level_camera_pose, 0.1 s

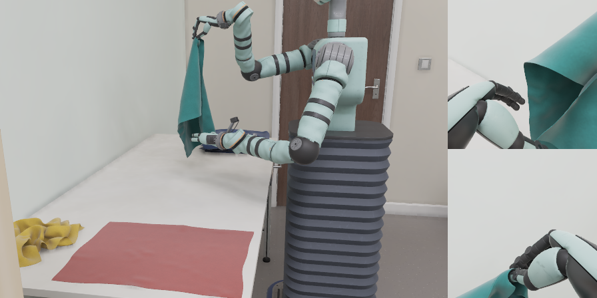R -111 -14 1654, -56 79 25, -72 -62 32, 0, tips 12 31 104, 18 39 105, 3 39 105. L -79 360 1577, -21 16 96, 98 0 21, 66, tips 13 0 105, 18 -78 106, 3 -78 105. Base. Camera 1359, 0 25 97, 100 0 0
R472496663444579525428438532000t500500500i500500500m500500500 L480590644479516596598500521066t500500500i500500500m500500500 B500500500

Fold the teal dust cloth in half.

R472496663444579525428438533000t508540474i494473481m502485490 L477591648484518597599500516066
